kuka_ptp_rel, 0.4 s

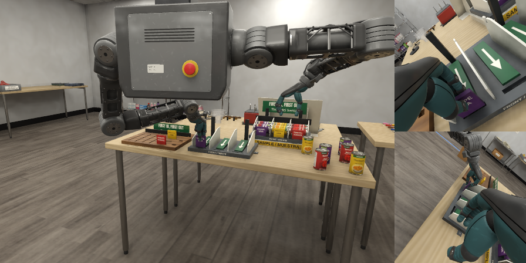R joints 50 98 -63 113 -53 64 102, 373 -398 237, 0 0 -100, 14 99 0, 49, tips 15 15 124, 21 79 126, 4 79 125, -13 79 122. L joints 20 22 -55 111 -1 -77 49, 460 16 72, 6 0 -100, -98 20 -6, 1, tips 15 -39 124, 24 -55 126, 6 -55 125, -10 -43 56. Torso joints 397. Base. Camera -834 -244 431, 95 21 -24, 21 -98 0

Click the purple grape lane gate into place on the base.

R: GRIP(48.6)
L: PTP_REL {A1 -0.20, A2 -0.27, A3 -0.26, A4 -0.79, A5 -0.72, A6 0.43, A7 0.32}
L: GRIP(0.0)
